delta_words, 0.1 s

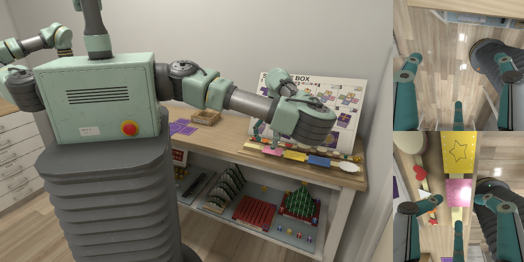R 268 455 810, -3 100 1, -86 -2 -50, 67, tips 0 -42 146, 36 21 146, -36 21 146. L -564 286 1044, 0 100 0, 100 0 9, 142, tips 0 82 147, 71 -41 147, -71 -41 147. Base. Camera 1342, -2 44 90, 100 4 0

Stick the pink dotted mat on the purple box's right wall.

R left 1 down 3 open 1t500500500i500500500m500500500 L right 0 B500500500
